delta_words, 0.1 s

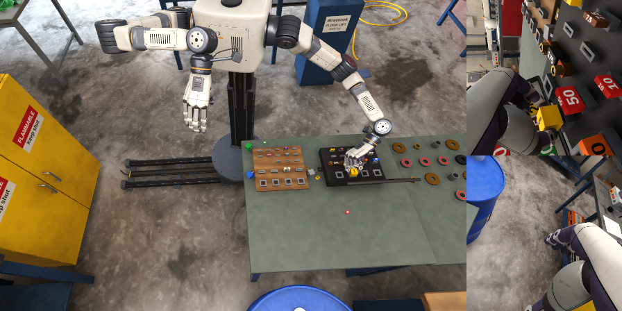R -111 639 524, 0 100 0, -22 0 -98, 96, tips 15 -12 123, 21 106 124, 4 106 125, -13 107 122, -28 104 102. L 507 1059 523, 4 73 -68, 100 -1 5, 13, tips 13 -27 124, 15 -65 125, 6 -45 63, -10 -43 56, -21 -42 51. Base. Camera 2019, -3 86 50, 100 4 0

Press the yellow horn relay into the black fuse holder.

R right 0 L down 1 near 1 tipaway 0 open 4t499504500i500497500m500500500r500500500l500500500 B500500500
